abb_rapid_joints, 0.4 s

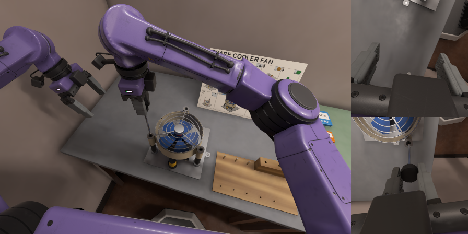R joints 98 -9 106 74 -34 -137 -134, 403 144 324, 0 -1 -100, -100 -1 0, 27. L joints 127 82 64 110 -29 -106 -28, 440 331 273, 1 -38 -93, -100 -2 0, 94. Torso joints 772. Base. Head 8 54. Camera 122 12 678, 58 8 -81, 13 -99 0
T_ROB_R: MoveAbsJ [98.0,-9.3,106.5,74.2,-34.4,-137.0,-133.8], vmax, fine, tool0;
T_ROB_R: g_MoveTo 27.2;
T_ROB_L: MoveAbsJ [126.8,82.4,63.7,109.6,-29.1,-106.1,-27.8], vmax, fine, tool0;
T_ROB_L: g_MoveTo 93.7;
Set_torso [771.8];
Set_base [0.0,0.0,0.0];
Set_head [7.7,54.0];

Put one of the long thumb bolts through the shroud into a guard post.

T_ROB_R: MoveAbsJ [96.8,-9.3,105.5,74.7,-37.3,-134.2,-136.6], vmax, fine, tool0;
T_ROB_R: g_MoveTo 19.3;
T_ROB_L: MoveAbsJ [126.8,82.5,63.7,109.6,-29.1,-106.1,-27.9], vmax, fine, tool0;
T_ROB_L: g_MoveTo 94.0;
